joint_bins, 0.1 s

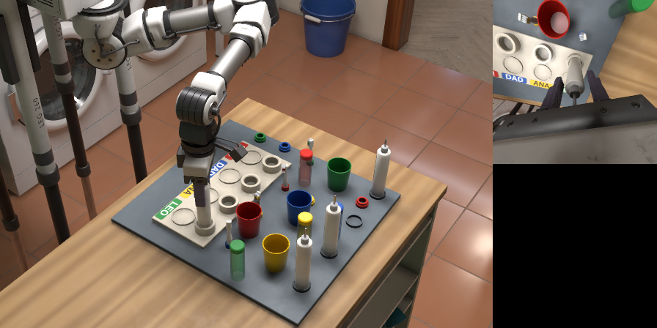R joints -40 104 87 118 76 86 73, 639 -148 136, 0 1 -100, 48 -88 0, 44. Torso joints 666. Base. Camera 1347 -955 1151, -45 61 -66, 81 59 -1

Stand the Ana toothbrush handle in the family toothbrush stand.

128 131 122 126 122 132 129 103 128 128 128 128
